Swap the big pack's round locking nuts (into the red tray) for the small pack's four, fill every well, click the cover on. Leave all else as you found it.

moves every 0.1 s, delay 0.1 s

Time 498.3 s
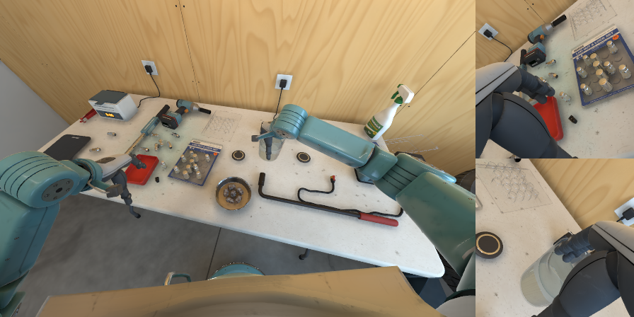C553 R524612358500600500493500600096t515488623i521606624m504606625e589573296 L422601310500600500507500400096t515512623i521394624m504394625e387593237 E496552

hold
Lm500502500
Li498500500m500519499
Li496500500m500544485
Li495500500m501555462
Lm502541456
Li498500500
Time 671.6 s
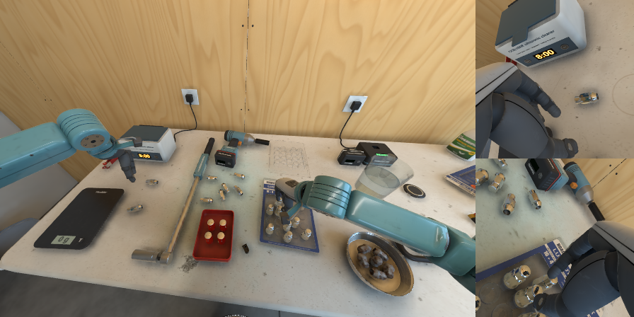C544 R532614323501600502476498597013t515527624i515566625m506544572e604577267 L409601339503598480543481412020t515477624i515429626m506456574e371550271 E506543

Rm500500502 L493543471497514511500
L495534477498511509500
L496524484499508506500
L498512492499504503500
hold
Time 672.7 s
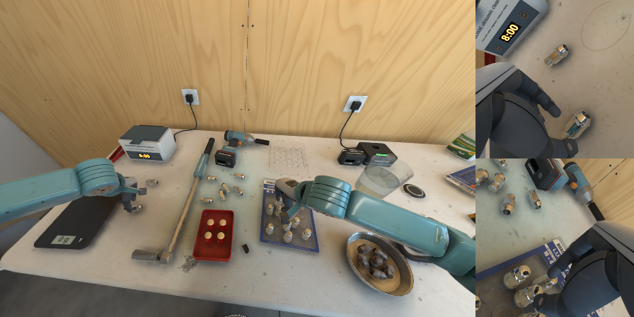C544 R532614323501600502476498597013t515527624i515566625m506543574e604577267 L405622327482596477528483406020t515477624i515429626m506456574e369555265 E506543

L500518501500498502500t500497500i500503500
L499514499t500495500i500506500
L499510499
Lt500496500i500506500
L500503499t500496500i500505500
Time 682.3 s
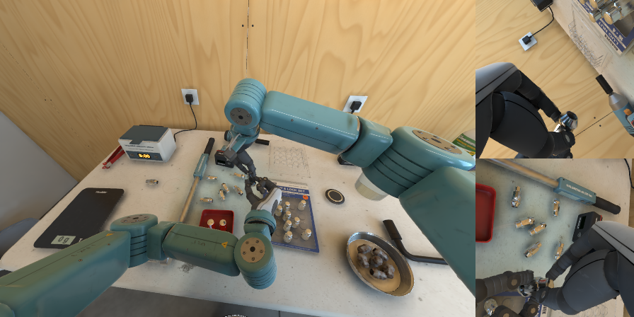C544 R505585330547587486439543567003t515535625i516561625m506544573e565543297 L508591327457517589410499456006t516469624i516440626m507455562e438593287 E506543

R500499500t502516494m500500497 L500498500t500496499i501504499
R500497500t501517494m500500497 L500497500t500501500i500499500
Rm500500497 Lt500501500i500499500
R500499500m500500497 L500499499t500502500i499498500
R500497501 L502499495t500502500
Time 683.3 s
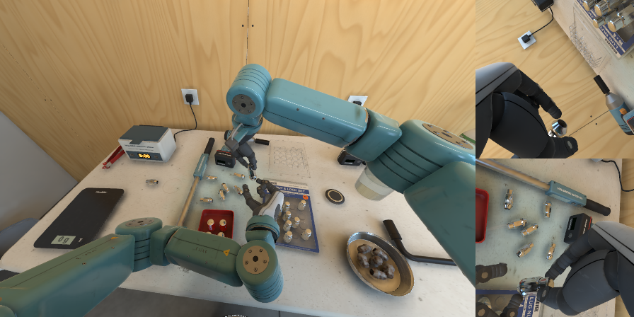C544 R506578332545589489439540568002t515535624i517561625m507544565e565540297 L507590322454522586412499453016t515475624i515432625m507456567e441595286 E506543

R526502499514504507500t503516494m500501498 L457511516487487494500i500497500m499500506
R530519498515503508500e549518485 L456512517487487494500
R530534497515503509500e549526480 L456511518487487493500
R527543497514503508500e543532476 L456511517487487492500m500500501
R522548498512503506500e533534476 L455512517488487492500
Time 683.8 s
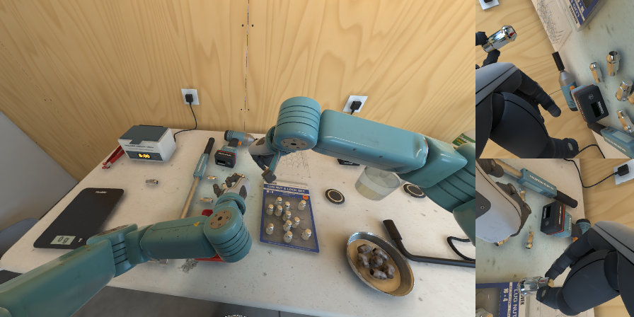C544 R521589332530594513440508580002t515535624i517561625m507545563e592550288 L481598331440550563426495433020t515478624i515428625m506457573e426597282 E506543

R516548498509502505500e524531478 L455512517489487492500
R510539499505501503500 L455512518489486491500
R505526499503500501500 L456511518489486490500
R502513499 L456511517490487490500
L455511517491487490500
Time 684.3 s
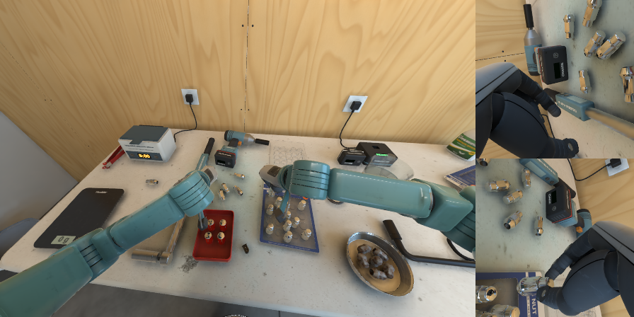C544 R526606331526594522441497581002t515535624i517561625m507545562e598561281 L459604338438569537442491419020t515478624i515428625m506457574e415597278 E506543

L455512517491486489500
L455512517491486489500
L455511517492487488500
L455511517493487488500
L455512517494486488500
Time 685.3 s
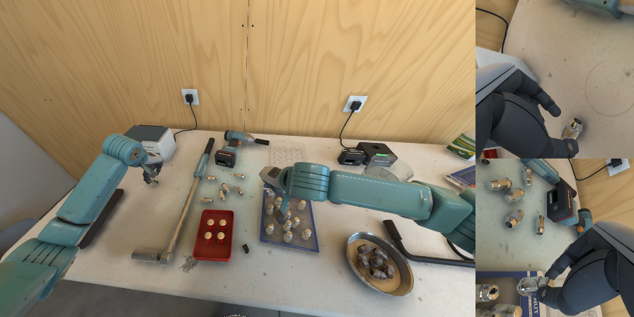C544 R526606331526594522441497581002t515535624i517561625m507545562e599562281 L410618354472595488483483403020t515478624i515428625m506457574e398591273 E506543

L486503505499496496500
hold
L500500500
hold
hold
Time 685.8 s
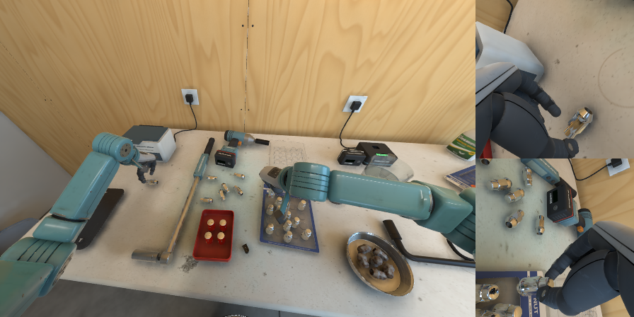C544 R526606332526594522441497581002t515535624i517561625m507545562e599562281 L407619356475596486486483402020t515478624i515428625m506457574e397591273 E506543

hold
R500505500501502500500 L503506502500498501500
R500510500502504500500 L506512504501495503500
R500519500502504499500 L505516503501495503500
R500524500502503499500 L502517501500497502500t500498500i500502500
R500524500 L500515500t500495500i500504500
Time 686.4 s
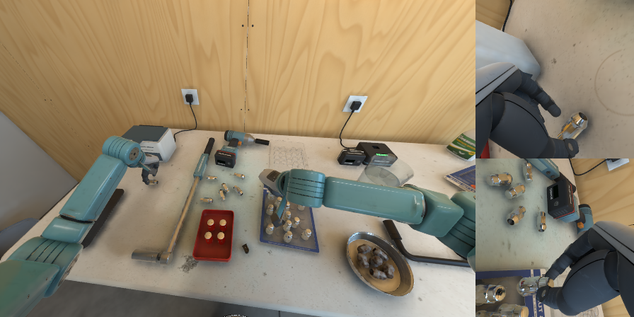C544 R526612332528593523445496583002t515535624i517561625m507545562e597566280 L408625357473595485492483402020t515478624i516428625m506457574e400593273 E506543

R500520500t503516495 L500510500500499500500
R500513500 L499505499t500496500i500504500
R500507500 Lt500496500i500504500
R500503500 Li500504500
L500502500t500496500i500505500
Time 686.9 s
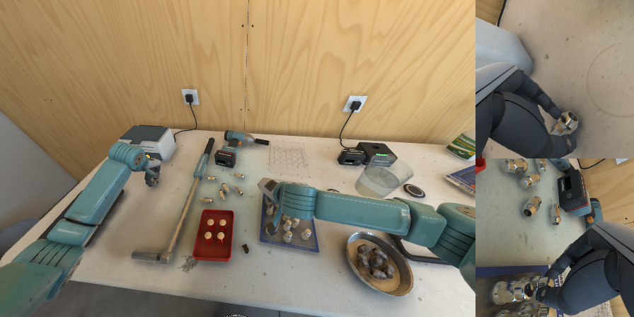C544 R526620332528593524446495584003t516535624i517561625m507545562e596570279 L408628357473595486494483402011t516471624i515434625m506457574e400594273 E506543

Lt500497500i500505500
L500502499t499497500i500505500
Lt500501500i500501500
Lt500494498i501506498
R500501500t503513496i501488496 L499501499t501488496i502512496m500500497
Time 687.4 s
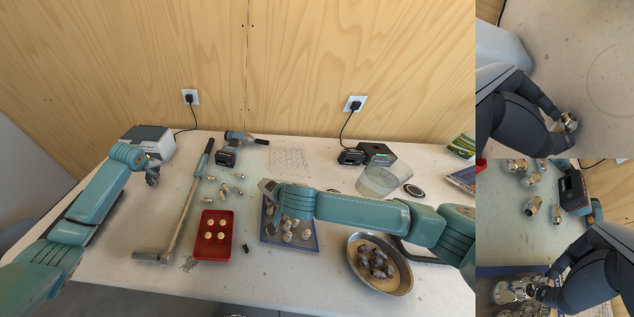C544 R526620332528593524446495584003t516535624i517561625m507545562e596570279 L408628357473595486494483402008t515469624i515437626m506457574e400594273 E506543

Rt501504499i500496499 L499498499t502483494i503516494
Rt500499500i500501500 L501492499500501501500t502485495m500500497
R500502500t500499500i500501500 L507484498500503503500t501490498i502511497m500500497
R500501500t500498500i500502500e499497502 L515479496500505505500t500495499i500506498m500500497
R500495500t500498500i500502500 L526479492500508509500t500493498i500507498m500500497
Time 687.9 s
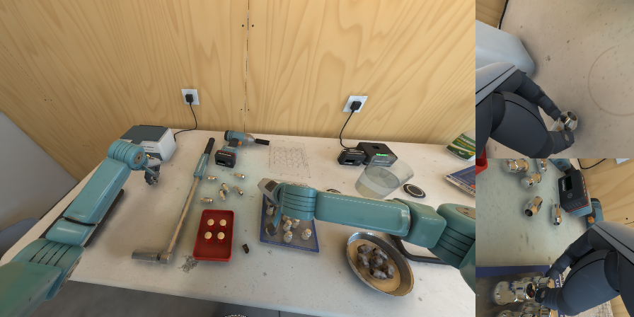C544 R526620332528593524446495584005t516533625i516562625m507545562e596570278 L410625356471595486492483402005t516467624i516439625m506456570e400593273 E506543

R499488502t500496500i500504500 L534482488501511512500t501491497i501509497m500500497
R498482508499498500500t500497500i500502500 L538485486501513514500t501489497i501511497m500500497
R495478516498495500500t500499500i501500500 L539488486501514514500t501488496i502512496m500500497
R488477523495491500500t500494500i500502500m500499505 L539490487502514514500t501486496i502514496m500500497
R481479525493486499500i499503500m500499506 L539491486503513514500t502485495i503516494m500499498
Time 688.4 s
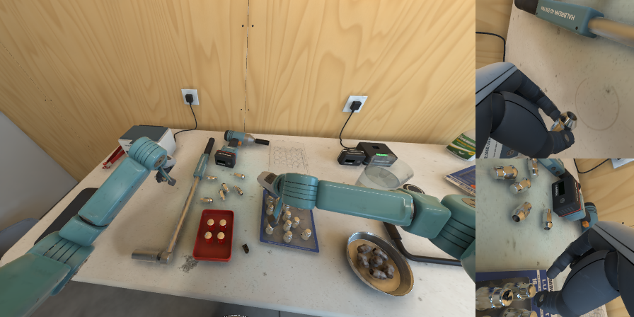C544 R525613335527593523443496582011t515530625i516565625m507545562e596565281 L426615350449586496476481405005t516467624i515438625m506456565e404593276 E506543

R476480521493483499500m500500506 L539492486503513513500m500499498
R475482515492482500500i499502500m500500506 L539492486503514513500
R474483510492482501500m500500505 L538492485504514513500t501485495i502515495e514499509
R474484508492482500500m500499504 L537492485505514513500
R473485505492482500500m499500502 L537493485505514513500
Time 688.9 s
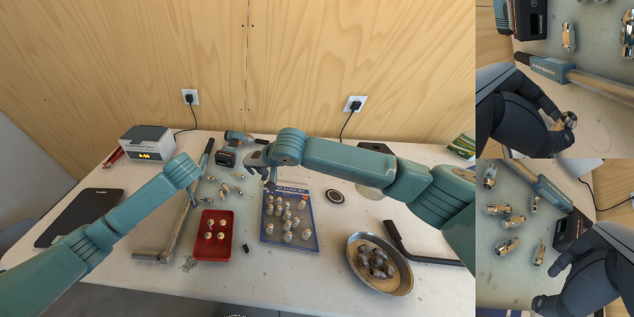C544 R513603345522596517421507561017t515524625i515569625m507544572e586555290 L446610344430570517457479412005t516467624i516439625m506455563e412594280 E506543

R473486503492482500500 L537494485506514512500
R473487502492482500500m500500501 L537494485506514512500t501488496i502513496
R473487500492482499500m500500501 L537495486507514512500t500493498i501508498
R473488497492482499500 L536496486507514511500t500495499i501506498
R473489494492482500500 L535496485507514511500
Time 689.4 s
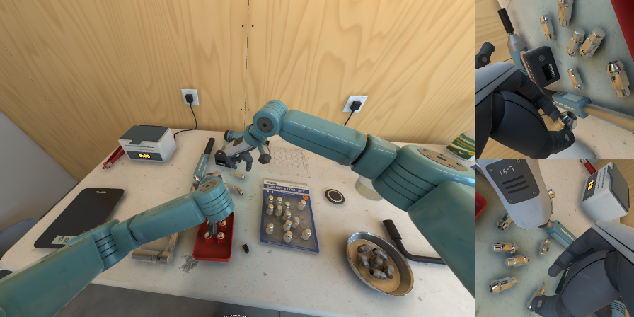C544 R497595346518598508405516526017t515524625i515569625m506543574e567549296 L468606336424547546439476424006t516467624i515438625m506455563e424595284 E506543

R472491488492483500500 L535497485508513510500
R473494483493484500500e470490503 L533500487508513509500t500493498
R479497481495488500500e482488501 L525502490506510507500e513507495
R486499482497492499500e492490501 L516502493504507505500e509507493
R493501488e498495500 L509502496502504503500
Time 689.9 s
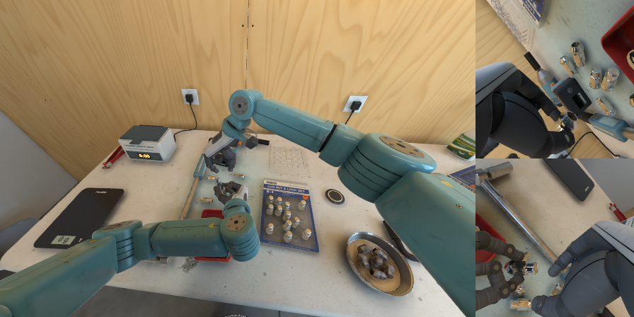C544 R484592338517598501402517497017t515524625i515569625m506543574e554545298 L485604330431527567428474436006t516468624i515438625m506455563e432597283 E506543

R498501496499499500500
L500500500
hold
hold
R501504499
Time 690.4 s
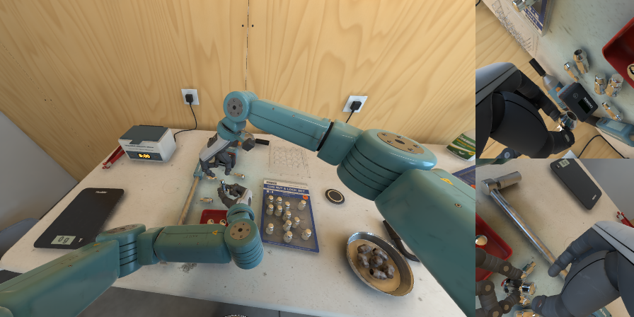C544 R482592336518598500402518495017t515524625i515569625m506543574e554544298 L486604330432525569427474437006t516468624i515438625m506455563e432597283 E506543

R502508498
R503512497501500500500
R504514496t500504500i500498500
R503512496t500506500i500496500
R502508498i500496500
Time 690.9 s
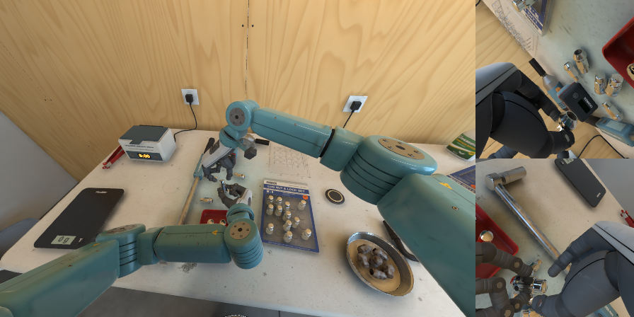C544 R484598334518598501402518495014t515527625i515568625m506543574e557548297 L486604330432525569427474437006t516468624i515438625m506455563e432597283 E506543

R500504499t500505500i500496500
Rt500505500i500496500
R500500500t500505500i500496500
Rt500505500i500495500
Rt499505500i500495500
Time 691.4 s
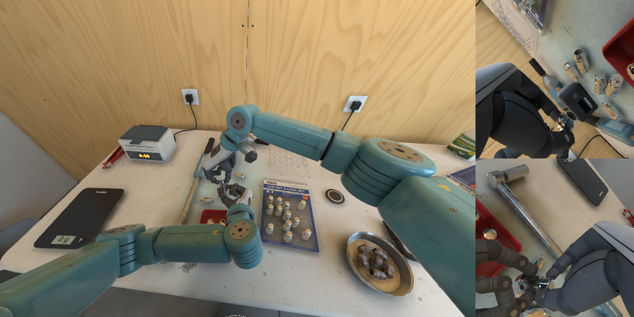C544 R484599334518598501402518495004t516534625i516563626m506543574e557548297 L486604330432525569427474437006t516468624i515438625m506455563e432597283 E506543

Rt500504499i500496499
Rt501510496i502490496m500500497
Rt502516494i503484494
Rt502517493m500500497 Lt501495499i501505499
R500499500t501517494i502484495m500500497 L500499500t500498500i500502500
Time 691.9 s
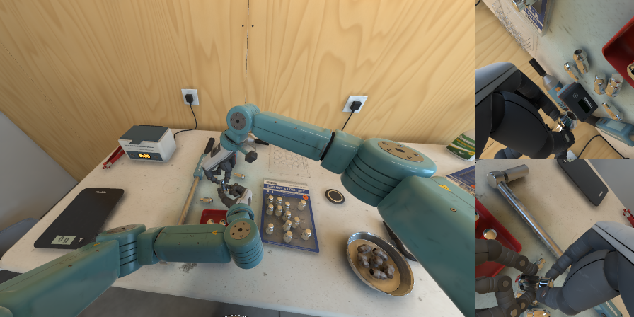C544 R484599334518598501402518495002t516535624i516561625m506544572e557548297 L486604330432525569427474437006t516468624i515438625m506455563e432597283 E506543

R500497500i502484494m500500497 L500497500t500501500i500499500
Rm500500497 Lt500501500i500499500
Rm500500497 L501499499t500502500i500498500
R500498501 L505498495t500503500i500498500
R499495503m500500497 L509497490t500506500i500495500m500500502
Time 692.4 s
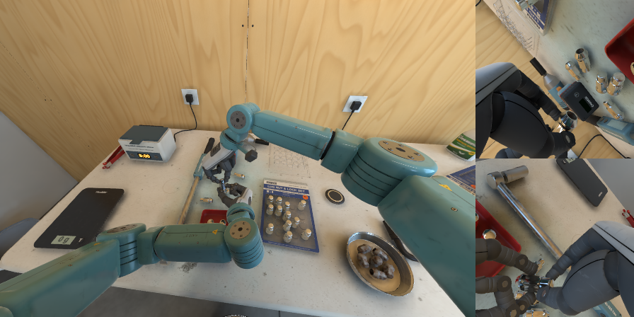C544 R484598334518598501402518495002t515535624i515561625m506544567e557548297 L487603329432525569427474437010t516470624i515435626m506455563e433597283 E506543

R500487507500499500500 L503497490499500499500t500506500i500495500
R502480510m500500497 L492498495497499497500t500502500i500499500m500502507
R508471511502496502500 L481503506493498493500t500503500i500497500m500502508e483507489
R516464510503493503500 L477509515489497489500m500501507e478509486
R527465506505490505500m500501499 L482512518487497487500m500499504
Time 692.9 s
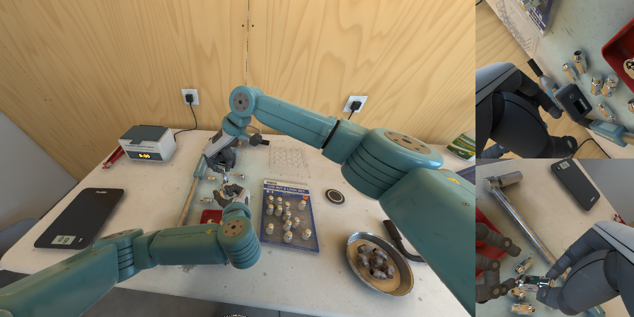C544 R486588338516599503402516491002t515535624i515561625m506544564e556544298 L483604328433536565426474438017t516475624i515430626m506458570e431599281 E506543

R533470500506487507500 L491512519487497487500t500502500m500500502
R538479493506485508500e545499494 L498512518487497487500m500499502
R539487489507484508500e546504491 L503512518486497486500
R539495485507483508500e546511487 L508512517486497486500
R538500483507483508500e543515484 L512512517486497486500
